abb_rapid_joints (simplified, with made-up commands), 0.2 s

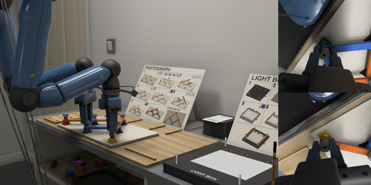R joints 7 -20 129 0 -109 -167, 303 -242 909, 0 0 -100, 34 94 0, 26. L joints -51 2 109 0 -111 167, 304 -62 909, 0 0 -100, 90 44 0, 26. Torso joints 752. Base. Camera -429 -1256 1248, 64 75 -16, 76 -65 -1
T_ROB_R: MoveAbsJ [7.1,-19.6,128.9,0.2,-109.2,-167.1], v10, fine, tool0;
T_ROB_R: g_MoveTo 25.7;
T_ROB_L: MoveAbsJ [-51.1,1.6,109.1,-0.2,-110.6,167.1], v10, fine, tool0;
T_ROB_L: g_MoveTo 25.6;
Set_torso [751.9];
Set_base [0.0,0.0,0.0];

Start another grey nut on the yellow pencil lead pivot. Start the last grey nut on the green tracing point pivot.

T_ROB_R: MoveAbsJ [7.0,-19.7,128.8,0.2,-109.0,-154.5], v10, fine, tool0;
T_ROB_R: g_MoveTo 0.0;
T_ROB_L: MoveAbsJ [-51.1,1.5,109.1,-0.1,-110.4,154.6], v10, fine, tool0;
T_ROB_L: g_MoveTo 0.1;
Set_base [0.1,0.0,0.0];
